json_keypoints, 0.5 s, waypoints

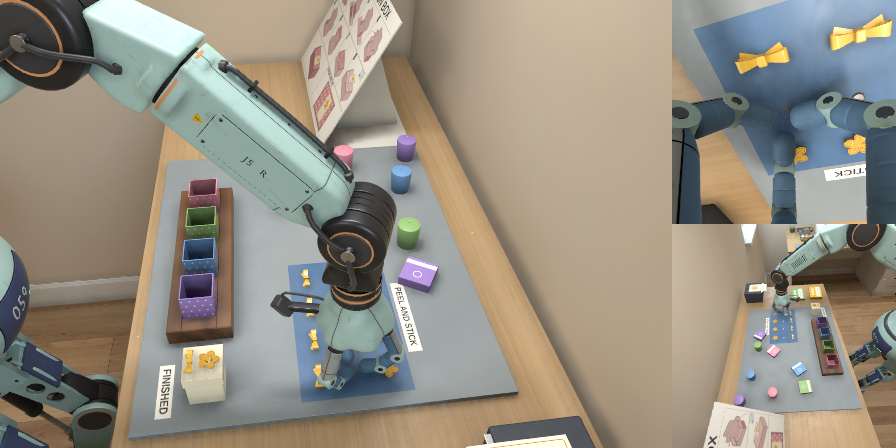R 555 -248 18, 1 -1 -100, 74 67 0, 15, tips 0 -16 132, 13 6 132, -12 7 132. Base. Camera 438 -690 673, 15 74 -66, 98 -20 1
{"arm": {"points": [554.4, -247.5, 137.7, 542.5, -259.8, 17.7, 568.2, -236.8, 17.7], "thumb": [0.0, -16.4, 132.1], "index": [13.5, 6.3, 131.6], "middle": [-12.5, 7.4, 131.6]}, "base": [0.0, 0.0, 0.000]}

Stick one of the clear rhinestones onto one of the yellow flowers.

{"arm": {"points": [554.4, -247.5, 139.4, 541.2, -262.0, 19.4, 569.5, -234.6, 19.4], "thumb": [0.0, -17.6, 132.6], "index": [15.5, 8.0, 132.7], "middle": [-15.5, 9.3, 133.3]}, "base": [0.0, 0.2, 0.000]}
